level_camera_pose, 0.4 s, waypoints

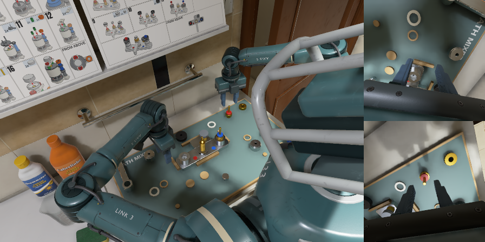R 130 723 792, 0 100 0, 96 0 27, 42. L -130 713 533, 0 100 0, -58 0 82, 50. Base. Camera 1661, -7 72 69, 100 9 0
R532681448500600500596500527042 L467678383500600500442500582050 B500500500

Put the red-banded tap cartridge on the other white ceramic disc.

R532681448500600500596500526042 L447683373500600500403500522050 B501501500
